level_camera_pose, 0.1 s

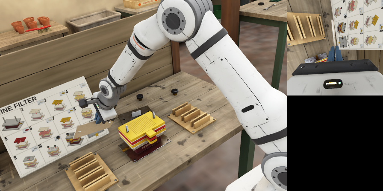R -260 571 803, -47 82 34, -40 -54 74, 3. Base. Camera 771, -7 52 85, 99 14 0
R435643451453582534460446574003 B500500500

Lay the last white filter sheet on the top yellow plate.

R442642452445570545468432566000
